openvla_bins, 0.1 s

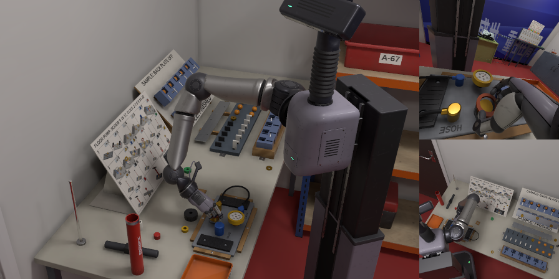R 19 247 1647, 40 60 70, 60 40 -69, 25, tips 14 13 91, 13 65 91, 5 37 56, -8 35 50. Base. Camera 1126, 0 -85 -53

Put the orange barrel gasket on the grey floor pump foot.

128 129 129 128 128 128 68 128 128 128 128 128 128 128 128 128 128 128 128 128 128 128
